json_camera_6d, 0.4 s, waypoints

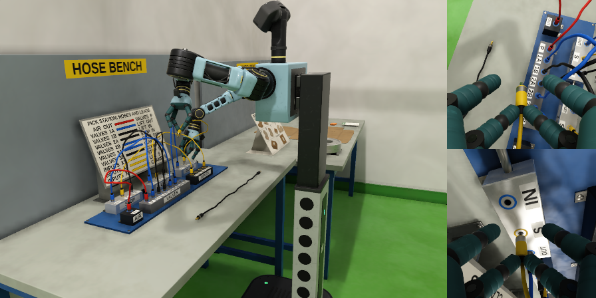R -188 32 1804, -24 97 -6, 76 15 -63, 40, tips 19 -28 131, 19 28 131, -19 10 131, -19 -9 130. L -179 -92 1406, -7 96 -26, -98 -3 18, 40, tips 19 28 131, 19 -28 131, -19 -9 132, -19 9 131. Base. Camera 574, -2 -97 -25
{"right": {"position": [-0.188, 0.032, 1.804], "rotation": [0.601, 0.194, 0.775, 0.763, 0.150, -0.629], "gripper": 0.040, "thumb": [0.019, -0.028, 0.131], "index": [0.019, 0.028, 0.131], "middle": [-0.019, 0.010, 0.131], "ring": [-0.019, -0.009, 0.130]}, "left": {"position": [-0.179, -0.092, 1.406], "rotation": [-0.171, -0.266, -0.949, -0.982, -0.027, 0.184], "gripper": 0.040, "thumb": [0.019, 0.028, 0.131], "index": [0.019, -0.028, 0.131], "middle": [-0.019, -0.009, 0.132], "ring": [-0.019, 0.009, 0.131]}, "base": [0.000, 0.000, 0.000]}

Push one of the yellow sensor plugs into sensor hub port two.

{"right": {"position": [-0.192, 0.036, 1.801], "rotation": [0.596, 0.193, 0.780, 0.767, 0.150, -0.624], "gripper": 0.040, "thumb": [0.019, -0.028, 0.131], "index": [0.019, 0.028, 0.131], "middle": [-0.019, -0.007, 0.124], "ring": [-0.019, 0.008, 0.122]}, "left": {"position": [-0.179, -0.092, 1.406], "rotation": [-0.171, -0.252, -0.953, -0.983, -0.023, 0.182], "gripper": 0.040, "thumb": [0.019, 0.028, 0.131], "index": [0.019, -0.028, 0.131], "middle": [-0.019, 0.007, 0.124], "ring": [-0.019, -0.007, 0.124]}, "base": [0.000, 0.000, 0.000]}
